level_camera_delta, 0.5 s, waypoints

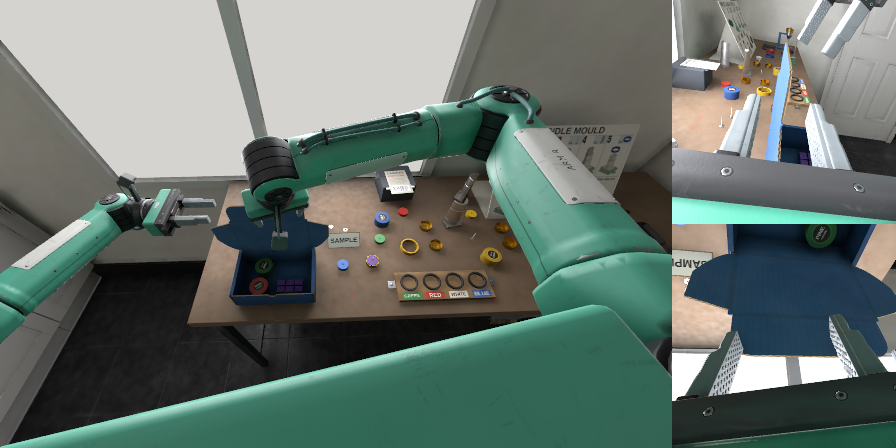R -123 442 365, -15 92 35, -93 -1 -35, 76. L -308 477 408, 100 -1 2, 2 0 -100, 40. Base. Head -12 52. Camera 712, 0 79 61, 100 0 0

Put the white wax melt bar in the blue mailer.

R508501615503475502496 L500501500 B500500500 E500500
